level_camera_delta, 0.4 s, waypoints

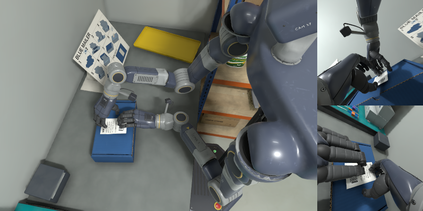R -204 862 458, 5 100 7, -63 8 -77, 63, tips 15 10 124, 21 88 126, 4 87 125, -13 85 121, -28 87 110. L -136 834 432, -82 57 1, 57 82 0, 45, tips 15 -13 124, 21 -73 125, 4 -74 125, -12 -74 122, -28 -76 109. Base. Camera 1760, 1 85 52, 100 -1 0

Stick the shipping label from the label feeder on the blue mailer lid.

R502506500501499498498t499501500i501497499m501498501r500500500l500500500 L506498499500500500494t500493500i499500500m500500500r500501500l500501500
